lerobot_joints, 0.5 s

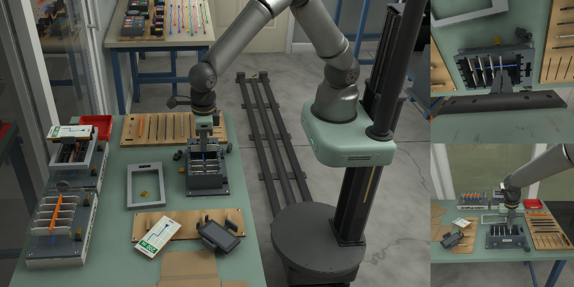R joints -20 33 12 94 -8 55 35, 521 262 937, 0 0 -100, -1 -100 0, 2. Torso joints 487. Base. Camera 571 1276 1674, -7 -81 -58, -100 8 1
{"j1.pos": -19.9, "j2.pos": 32.5, "j3.pos": 12.0, "j4.pos": 93.7, "j5.pos": -7.9, "j6.pos": 54.7, "j7.pos": 35.0, "grip.pos": 2, "t1.pos": 487.2, "forward.pos": 0.0, "left.pos": 0.0, "turn_left.pos": 0.0}

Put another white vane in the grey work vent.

{"j1.pos": -19.0, "j2.pos": 35.2, "j3.pos": 12.6, "j4.pos": 92.3, "j5.pos": -6.7, "j6.pos": 55.9, "j7.pos": 33.3, "grip.pos": 0, "t1.pos": 487.3, "forward.pos": 0.0, "left.pos": 0.0, "turn_left.pos": 0.0}
